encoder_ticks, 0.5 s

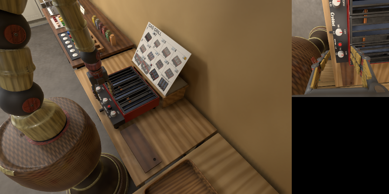R joints -9 22 5 147 158 -6 -42, 344 43 222, 3 -3 -100, 96 -27 4, 70. Torso joints 404. Base. Camera 79 -542 946, 45 43 -78, 69 -72 0
1940,2293,2102,3723,3840,1984,1565,70,404,0,0,2048

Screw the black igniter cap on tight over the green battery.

1940,2295,2101,3721,3843,1984,1562,70,404,0,0,2048
